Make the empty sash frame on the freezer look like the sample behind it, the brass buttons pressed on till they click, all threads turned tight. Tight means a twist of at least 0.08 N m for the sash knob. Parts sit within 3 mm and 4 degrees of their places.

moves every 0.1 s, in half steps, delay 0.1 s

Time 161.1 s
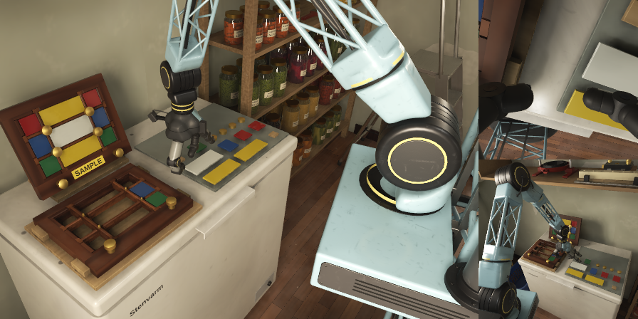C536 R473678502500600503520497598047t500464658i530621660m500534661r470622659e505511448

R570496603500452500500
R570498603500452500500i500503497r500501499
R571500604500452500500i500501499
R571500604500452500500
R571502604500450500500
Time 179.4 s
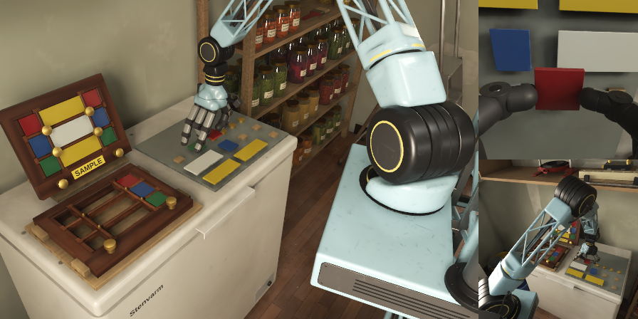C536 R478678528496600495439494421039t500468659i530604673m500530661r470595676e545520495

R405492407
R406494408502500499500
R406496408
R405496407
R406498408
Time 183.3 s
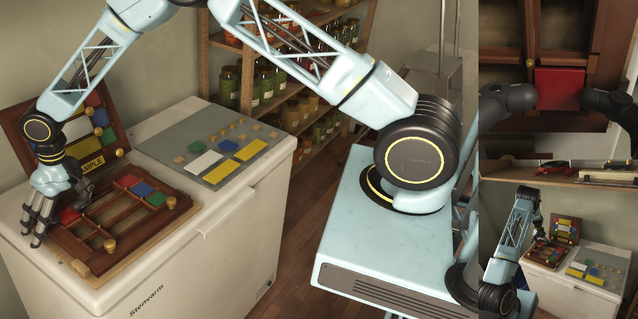C536 R395690448498600498438497421039t500468658i530604673m500530661r470595676e481542450

R500500500
Rt500508496i500503498m500487495
Rt500503499i500501499m500495499
R500498500t500499500i500501500m500501500
R500496500
R501492502t500498500
R506480508t500497500i500507496m500503500r500508496
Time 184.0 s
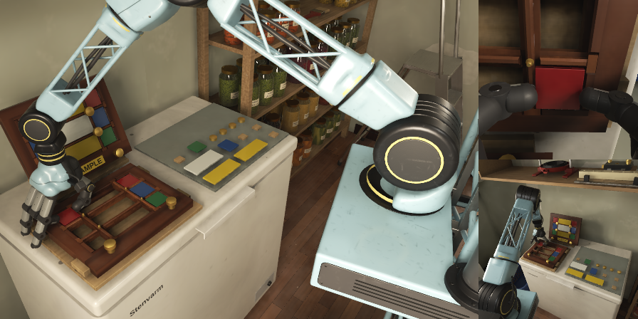C536 R395690448498600498438497421040t500467658i530603673m500531661r470595676e481542450

R514466519t500496500i500513491m500503500r500517491
R534456542i500516489r500520487
R556458565i500513489r500519487
R573466588i500508493
R581476597i500505496m500500499r500508493
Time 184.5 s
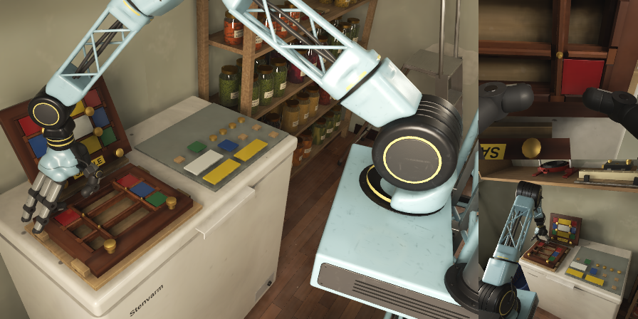C536 R405681460498600498438497421047t500464658i530618663m500534661r470621661e490532457

R583482600502498499500r500504497
R583488600r500504497
R585492599i500505496
R584494602499500498500r500501498
R584496602
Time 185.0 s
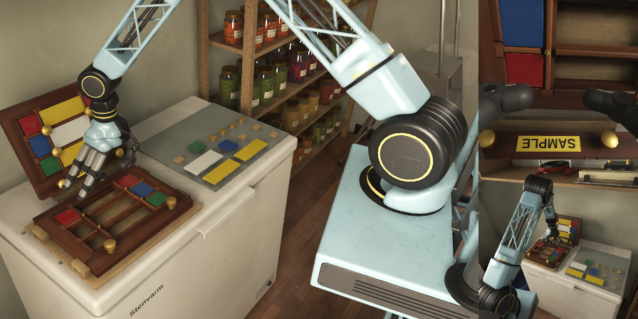C536 R424678483498600499439498421047t500464658i530623658m500534660r470624657e505525470

R584498602i500501499r500502498
R586502601
R586502601
R584506602
R584508602
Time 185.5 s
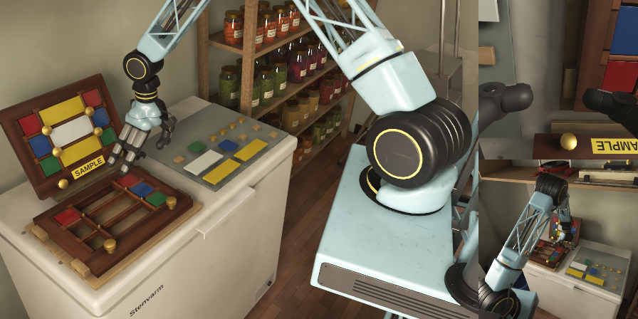C536 R445678509498600498439497421047t500464658i530625657m500534660r470623659e521523483

R584514602
R585516599
R579522591500498500500
R568528581
R550536560
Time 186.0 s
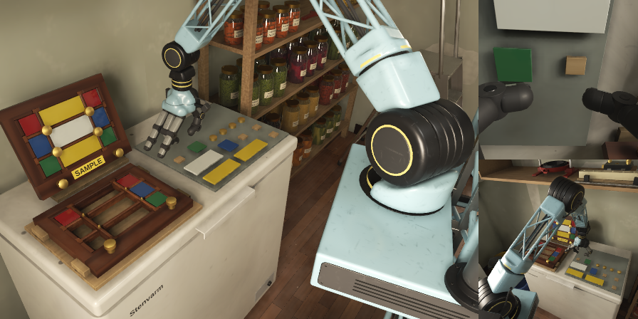C536 R466682533498600498440497420047t500464658i530625657m500534660r470623659e534528496

R530536537
R511524514
hold
R499498498
hold
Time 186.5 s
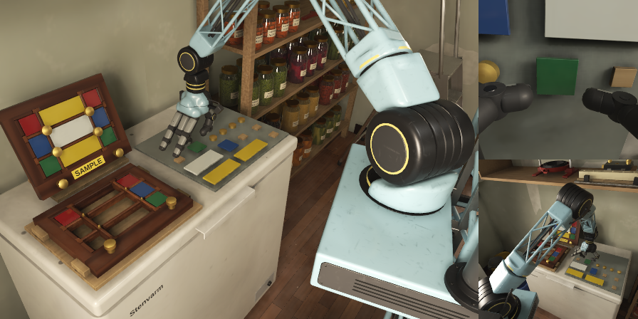C536 R471688540499600498440497420047t500464658i530625657m500534660r470623659e536531500

hold
R500510500
R502522499
R502532499
R502534499
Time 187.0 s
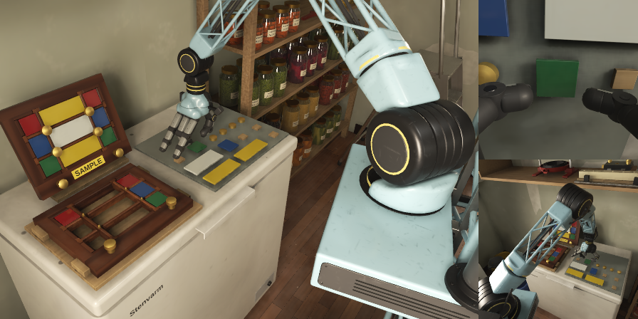C536 R471691540499600498440497420047t500464658i530625657m500534660r470623659e534534501

R500528500
R500520500
hold
R502504499
hold
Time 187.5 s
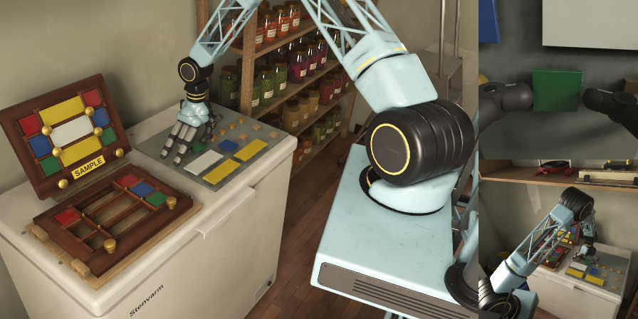C536 R471696540499600498440497420047t500464658i530625657m500534660r470623659e533536502

hold
hold
R500498500t500502499m500497500r500502498
Rt500504499m500495500
Rt500504500e509502506
R500500500498502501500m500495500r500502498
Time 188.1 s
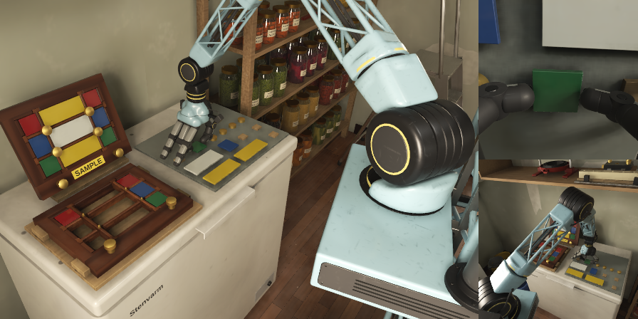C536 R471696540499600498440498420040t500466658i530625657m500530660r470622659e534536502

Rt500501500m500499500
R500498500497500502500t500504499i500498502m500495498r500501499
Ri500495504r500499500
R501496502m500494498r500499501
R500494500498500501500t500505498i500495504m500493497r500499501
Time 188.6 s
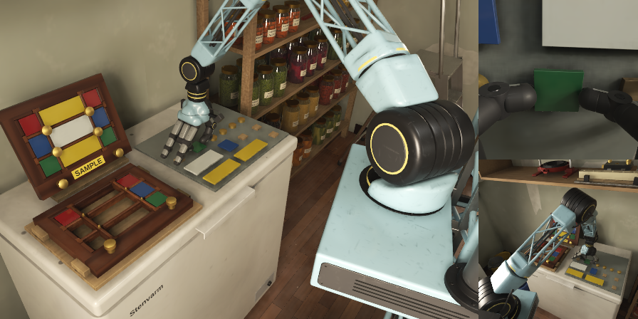C536 R471695540497600496440495420039t500467658i530620661m500530660r470618663e536537504

R500492500i500493505m500492497r500499500
R500490500498500501500t500506498i500492506r500498501
R500488500498500501500i500492506m500491497r500498502
R499482498t500507497i500493505m500490496r500493505
R500480500
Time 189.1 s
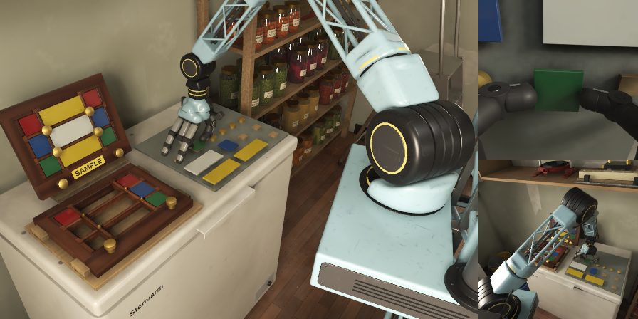C536 R471693540497600495440494421039t500467658i530610668m500530660r470615665e538536504

R500484500t500508497i500496502m500488495
Ri500496502m500487495r500495503
Rt500509497i500495502m500486495r500494503
Rt500509496i500495503m500486494r500494504
Rt500510496i500495503m500485494r500493504
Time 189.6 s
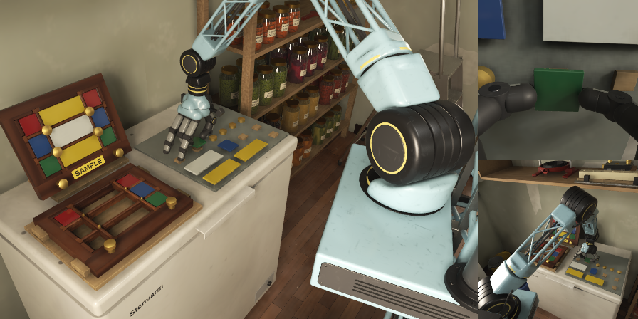C536 R471691540497600495440494421039t500467658i530603672m500530660r470605671e538535503

R499490496i500496503m500484493r500493503
R495474486500498503500t500511496i500496502m500483493r500496502
R484460465t500511495i500496502r500496502
R469454436500500500500
R455458406i500497501r500496502
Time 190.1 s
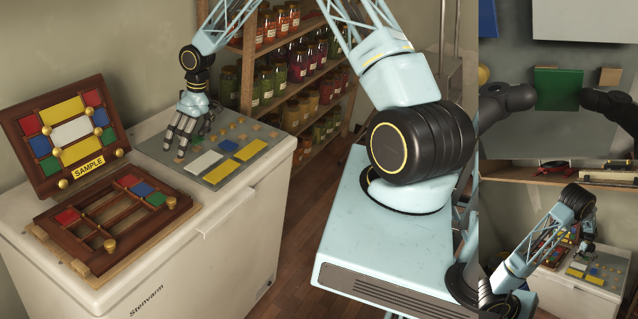C536 R469684533495600495440493420039t500467659i530597675m500530660r470598675e538529499

R446466388
R445476381502500499500
R443484378
R442488376
R443492378499500498500
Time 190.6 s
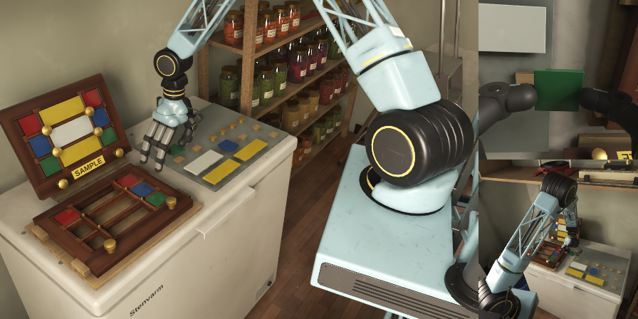C536 R454678504496600496440495420039t500467659i530595676m500530660r470596676e526519483

R443494378
R442496376502502499500
R442498376
R442500376
R444504379
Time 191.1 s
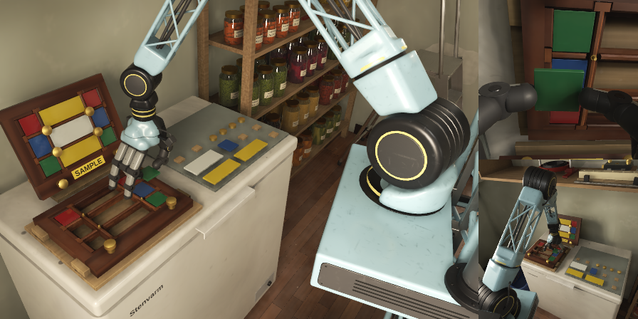C536 R439678470497600497439496421039t500467659i530595676m500530660r470595676e511516466

R443504378499500498500
R443508378
R441512379502500499500
R445518384
R449522388
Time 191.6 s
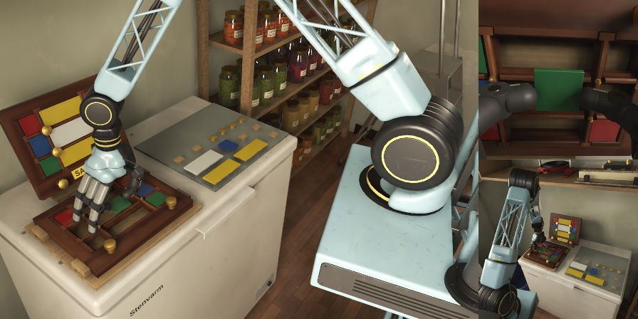C536 R424681439498600498439497421039t500467659i530595676m500530660r470595676e497519448

R460526410
R473532440
R484526469
hold
R499502498
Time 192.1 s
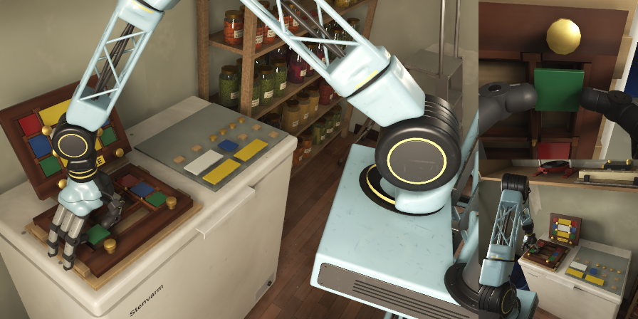C536 R419687428498600498439497421039t500467659i530595676m500530660r470595676e488524439

hold
hold
R500506503
R500512503502500499500
R500514503
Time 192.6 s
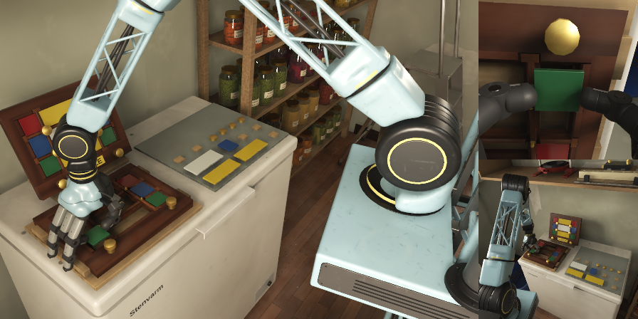C536 R419688429498600498439497421039t500467659i530595676m500530660r470595676e488525439

R500512500
R503510500
R503508500
hold
R499502498
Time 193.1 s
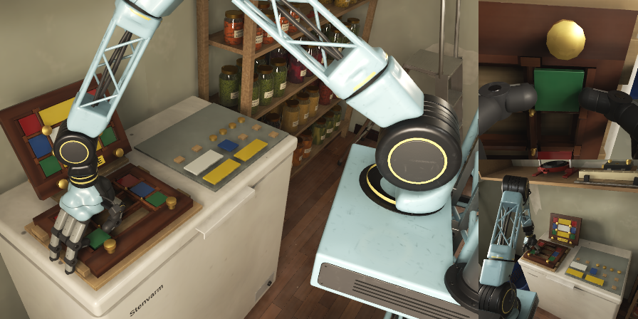C536 R419690429498600498439498421039t500467659i530595676m500530660r470595676e487526439

hold
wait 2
Rt500508496m500487495r500499500
R501498502t500503499m500495499
R501496502t500499500m500501500r500501500
R501492502r500501500
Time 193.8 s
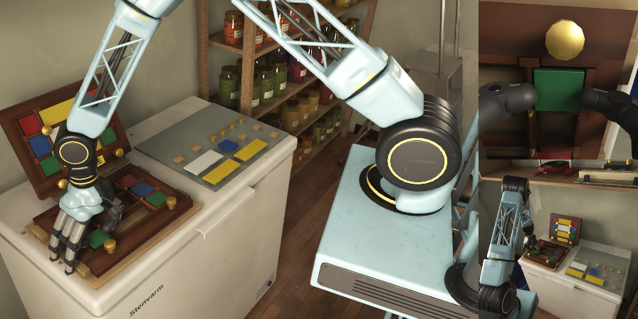C536 R419690429498600498439498421039t500467658i530595676m500530661r470596676e487526439

R506480505t500498500
R515466516500504500500t500497500i500508496m500503500r500508496
R538456541500512500500t500496500i500517491m500504500r500517490
R561456564499524498500t500497500i500517490r500520487
R581466584499542498500t500499500i500516489r500516489
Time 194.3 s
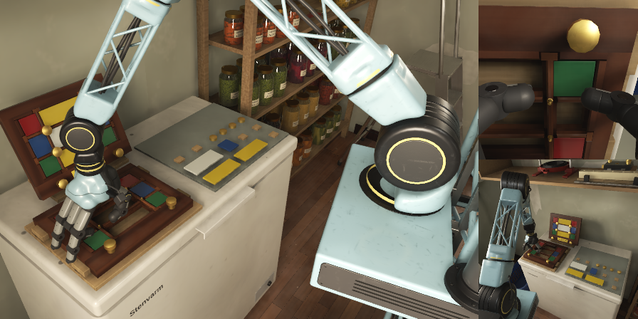C536 R428681438498600498430498429047t500464658i530611667m500534661r470613666e494518442

R588474594500556500500i500514490r500512491
R592484599500562500500r500508494
R591488597499564498500i500506495r500506495
R592494599499564498500i500502498
R593496597500564497500i500502498
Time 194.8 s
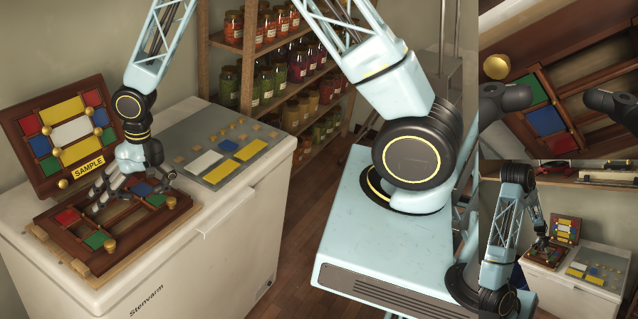C536 R451678463497600499403497476047t500464658i530621660m500534661r470624657e508509449

R593498597502562499500i500504496
R593500597502562499500
R592504599500564500500i500504496
R593508597499564498500i500503497
R592512599499564498500
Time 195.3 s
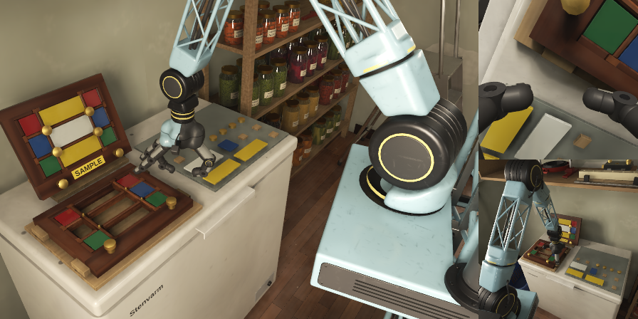C536 R472678485497600500403497526047t500464658i530622660m500534661r470624657e518506458

R591516594502560499500
R586524591502550499500
R576530578502536499500i500503497
R553536558500520500500
R532536533
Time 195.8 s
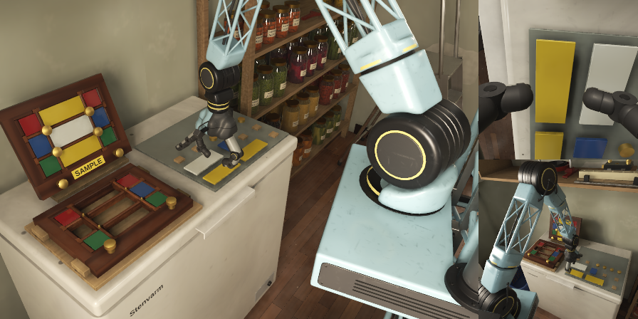C536 R492684506497600501420497561047t500464658i530620661m500534661r470624657e525509470

R514524515i500503497
R504510505502500499500
Ri500503497
Ri500503497
Ri500506494
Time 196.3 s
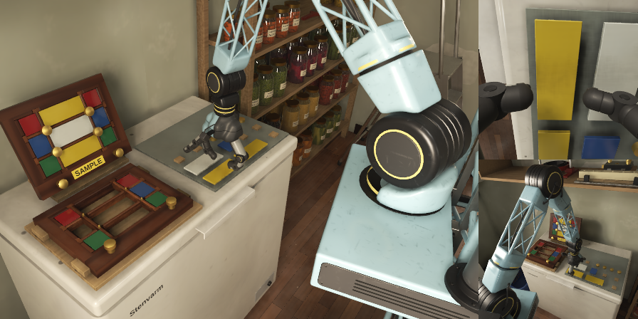C536 R494688508498600501421497561047t500464658i530618663m500534661r470624657e524512473

R500504500
R500514497i500507494
R500526497
R500532500i500504497
R500530500i500503497
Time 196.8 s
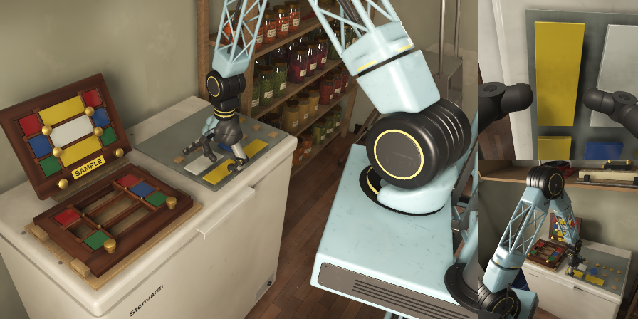C536 R494693507498600501421498561047t500464658i530623658m500534661r470624657e522515475

R500524500
R500514500
R500506500
hold
hold
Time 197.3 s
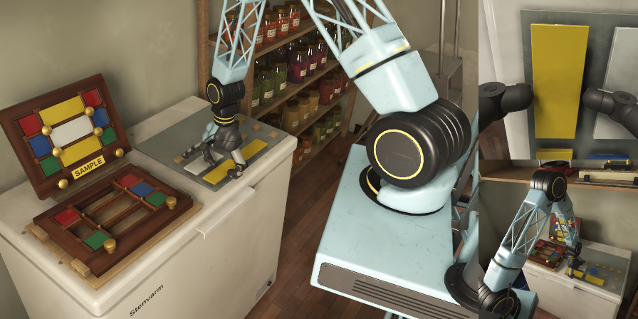C536 R494696507498600501421497561047t500464658i530625657m500534661r470624657e520517477

Rt500502500m500497500
R500500500501500502500t500504500m500496500
hold
Rm500494500
R500500500501500502500m500494500
R500498500t500502499i500499501m500497499
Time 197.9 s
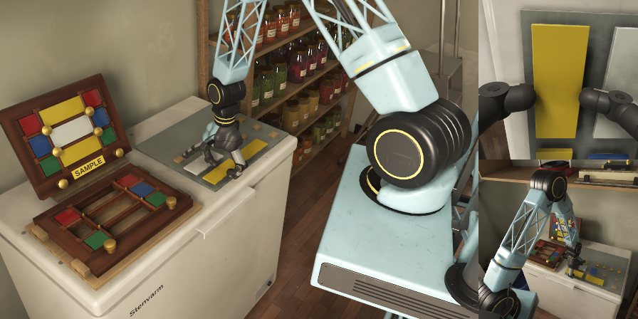C536 R494695508497600502421496561040t500467659i530625657m500529661r470624657e521517477

R502498499502500503500t500505498i500496504m500495497r500497503
R502498499t500506498i500493506m500494497r500495505
R502496499r500493506
R500494500t500506498m500492497
R499490498501500502500i500495504
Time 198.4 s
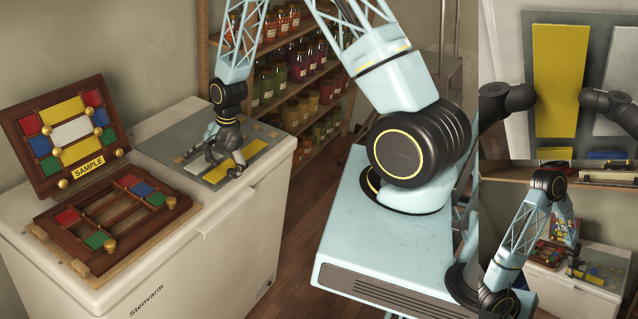C536 R494695507495600503421494561039t500467659i530618663m500530661r470617663e522516477

R500486500t500507497i500494504m500490496r500495503
R502480499i500494504r500494504
R500478500t500508497i500495504m500489495r500493505
R500484500i500493504m500488495r500492505
hold
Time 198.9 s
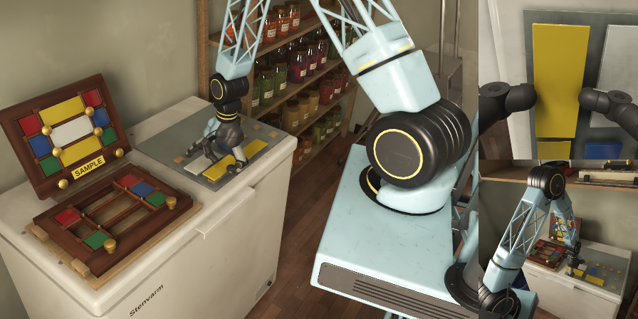C536 R494691507495600504421493561039t500467659i530608670m500530661r470608670e524513475

Rt500509496i500497501m500486494r500494503
Rt500510496i500495502r500495503
Ri500495503m500485494r500495503
R496488498t500511495i500494504m500484493r500495503
R490470493i500495503m500483492r500495502
